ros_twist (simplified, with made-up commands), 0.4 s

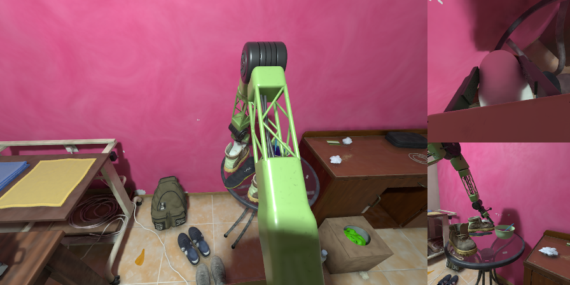R 968 -107 85, 54 -28 -79, -51 -86 -4, 79. Base. Camera 27 186 793, 80 -8 -60, -10 -99 0

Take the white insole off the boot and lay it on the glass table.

twist: {linear: {x: -0.003, y: 0.002, z: 0.091}, angular: {x: 0.00, y: 0.00, z: 0.00}}
gripper: {position: 0.077}
cmd_vel: {linear: {x: 0.000, y: 0.000}, angular: {z: 0.000}}
